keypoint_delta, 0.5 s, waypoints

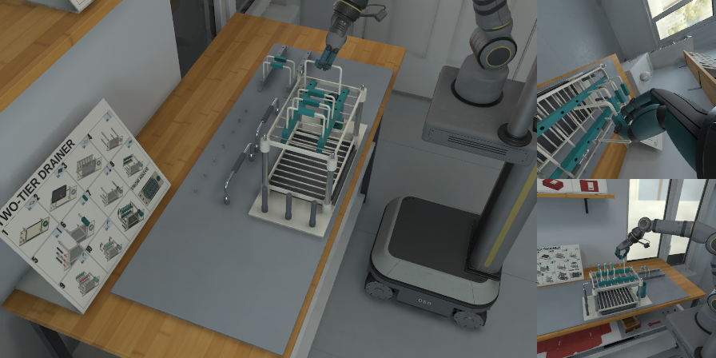R 134 800 1104, -31 94 13, -37 0 -93, 8, tips 13 29 104, 20 49 105, 5 50 105. Base. Camera 1141, 0 74 67, 100 0 0

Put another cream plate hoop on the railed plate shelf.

R496516476497499491502499505t501511496i499494498m500495498 B500500500
